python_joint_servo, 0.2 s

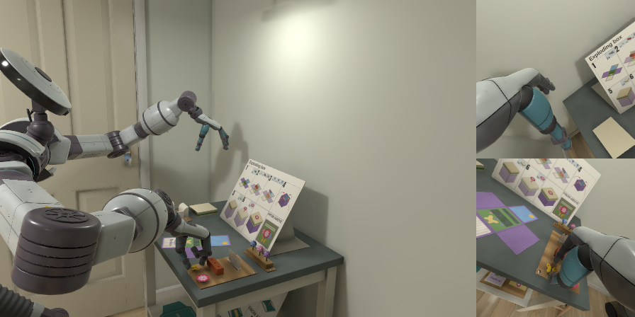R joints 121 72 -104 138 38 -64 74, 598 -237 836, 6 1 -100, 99 10 6, 13, tips 21 34 153, 23 82 155, 9 54 93. L joints 107 54 -46 95 62 -90 30, 834 370 1098, 0 0 -100, -100 0 0, 119, tips 22 14 152, 30 -130 154, 6 -130 154. Torso joints 347. Base. Camera 351 -1244 1400, 35 91 -21, 93 -36 2
right.servo_j([2.106, 1.256, -1.807, 2.400, 0.672, -1.112, 1.292])
right.gripper.move(0.013)
right.move_thumb(0.021, 0.034, 0.153)
right.move_index(0.023, 0.082, 0.155)
right.move_middle(0.009, 0.054, 0.093)
left.servo_j([1.876, 0.936, -0.806, 1.653, 1.077, -1.567, 0.516])
left.gripper.move(0.119)
left.move_thumb(0.022, 0.014, 0.152)
left.move_index(0.030, -0.130, 0.154)
left.move_middle(0.006, -0.130, 0.154)
torso.move(0.347)
base.move(0.000, 0.000, 0.000)

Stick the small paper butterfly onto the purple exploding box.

right.servo_j([2.077, 1.253, -1.810, 2.393, 0.636, -1.101, 1.305])
right.gripper.move(0.014)
